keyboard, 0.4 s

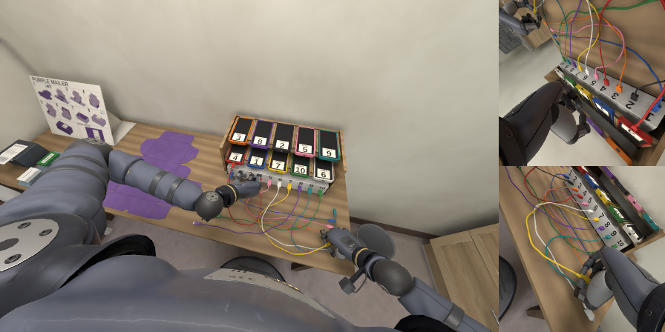R 280 662 113, -4 100 6, -36 -7 93, 1, tips 18 34 106, 18 56 108, 7 44 65, -10 42 58, -22 41 53. L -1 527 329, 10 27 96, -88 -42 21, 6, tips 17 -32 106, 18 -62 108, 6 -44 75, -10 -40 66, -21 -39 59. Base. Head 14 55. Camera 690, 0 82 57, 100 0 0

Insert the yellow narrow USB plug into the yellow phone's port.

R> a42 r42 w11 k2 q13 j3 x1 thumb 1 9 -6 index 2 -8 -8 middle 0 1 -2 ring 0 0 -1 little 0 1 -1
